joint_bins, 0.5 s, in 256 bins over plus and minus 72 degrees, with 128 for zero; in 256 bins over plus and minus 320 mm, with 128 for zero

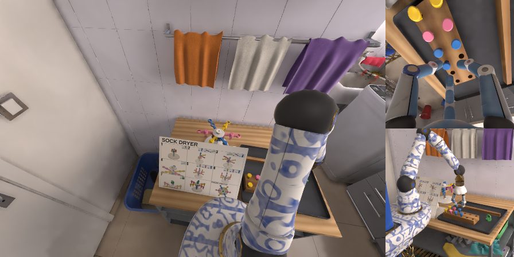R joints -4 30 -46 128 39 37 -13, 350 -203 116, 1 1 -100, 53 -85 -1, 33, tips 0 -25 146, 21 12 146, -21 12 147. Torso joints 595. Base. Camera 17 164 797, 66 11 -74, 17 -99 0

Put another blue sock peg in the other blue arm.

138 131 133 130 133 123 117 58 128 128 128 128 128 128 128 128 128 128 128 128 128
